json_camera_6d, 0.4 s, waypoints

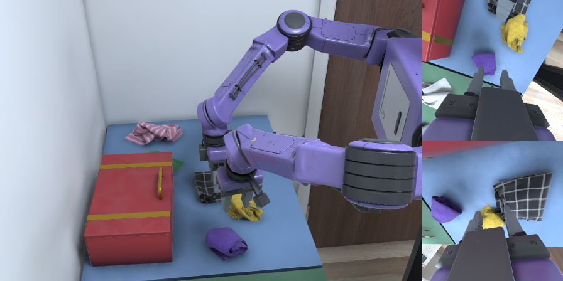R 17 114 1257, 4 89 45, -11 -45 89, 50. L 58 148 1085, -5 65 75, 96 -18 22, 39. Base. Camera 890, -2 -82 -57
{"right": {"position": [0.017, 0.114, 1.257], "rotation": [-0.993, 0.083, -0.081, -0.110, -0.448, 0.887], "gripper": 0.050}, "left": {"position": [0.058, 0.148, 1.085], "rotation": [-0.281, -0.734, 0.618, 0.958, -0.181, 0.221], "gripper": 0.039}, "base": [0.000, 0.000, 0.000]}

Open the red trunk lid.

{"right": {"position": [0.006, 0.099, 1.243], "rotation": [-0.952, 0.172, -0.253, -0.306, -0.508, 0.805], "gripper": 0.047}, "left": {"position": [0.053, 0.145, 1.075], "rotation": [-0.227, -0.728, 0.647, 0.952, -0.026, 0.305], "gripper": 0.036}, "base": [0.000, 0.000, 0.000]}
